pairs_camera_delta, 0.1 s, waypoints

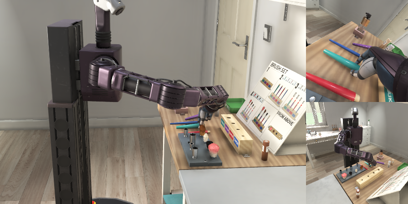R 202 100 1641, -24 92 31, -4 -32 95, 8, tips 13 25 104, 13 54 105, 5 37 60, -8 34 53, -18 33 48. Base. Camera 637, 1 -95 -32

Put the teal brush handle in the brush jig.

position x=+2 y=-33 z=-12 rotation rx=+0.1 ry=+0.2 rz=-0.1 grip=-8 thumb thumb_x=+1 thumb_y=+12 thumb_z=-3 index index_x=+1 index_y=-11 index_z=-3 middle middle_x=+0 middle_y=+0 middle_z=-4 ring ring_x=+0 ring_y=+0 ring_z=-2 little little_x=+0 little_y=+0 little_z=-2 | base forward=+0 left=+0 turn_left=+0.0
